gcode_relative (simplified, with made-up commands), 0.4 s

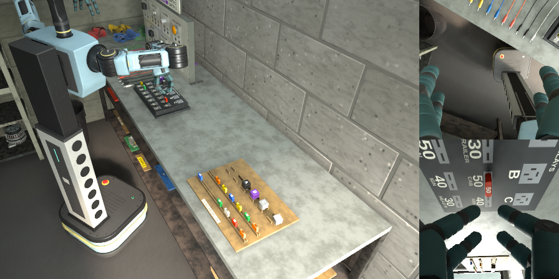R 363 -273 959, -19 -41 -89, 88 -47 3, 19, tips 19 -17 131, 19 18 131, -19 17 131, -19 -17 131. L 402 271 1261, 0 0 -100, 0 -100 0, 112, tips 19 66 131, 19 -66 131, -19 -66 131, -19 66 131. Base. Camera -778 -1250 1828, 66 41 -63, 53 -85 1

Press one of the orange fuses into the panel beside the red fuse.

T1 G91 G1 X0.7 Y2.7 Z0.7 A-0.2 B0.0 C0.0 S19.0
T2 G91 G1 X1.0 Y3.5 Z-1.1 A-0.1 B0.0 C0.0 S111.7
M100 (base) -6.8 -19.9 0.2
